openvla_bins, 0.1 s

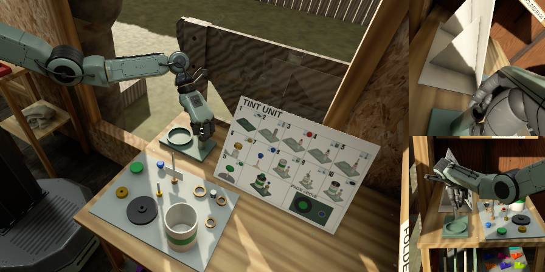R -9 -8 976, -3 74 67, 55 58 -61, 17, tips 12 35 148, 31 74 150, 8 69 149, -13 52 67. Camera 770, 5 -71 -70

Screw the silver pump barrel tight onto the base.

128 128 128 128 128 128 40 128 128 128 128 129 128 128 128 128 128 128 128
